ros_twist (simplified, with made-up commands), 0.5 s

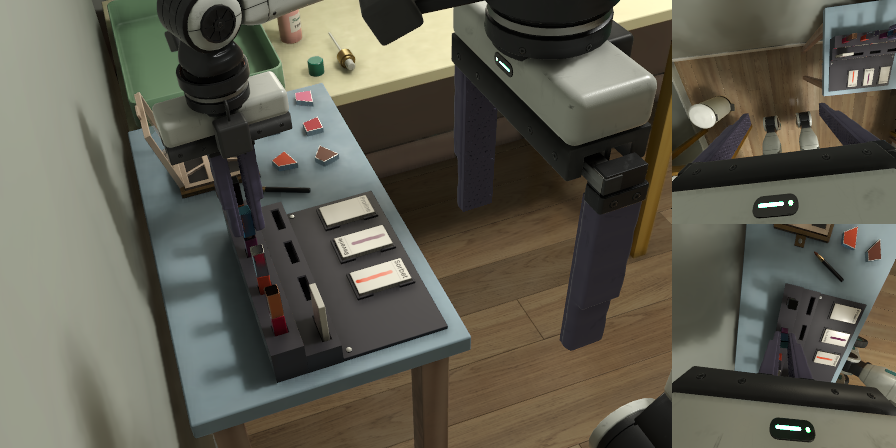R 574 -373 98, 0 0 -100, -100 -4 0, 13. L 440 -18 311, 0 0 -100, 0 -100 0, 128. Base. Camera 652 300 691, -19 -71 -68, -94 34 -9

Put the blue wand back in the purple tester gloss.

right_twist: {linear: {x: 0.000, y: 0.000, z: -0.008}, angular: {x: 0.00, y: 0.00, z: -0.22}}
right_gripper: {position: 0.008}
left_twist: {linear: {x: 0.000, y: 0.000, z: 0.000}, angular: {x: 0.00, y: 0.00, z: 0.00}}
left_gripper: {position: 0.128}
cmd_vel: {linear: {x: 0.000, y: 0.000}, angular: {z: 0.000}}
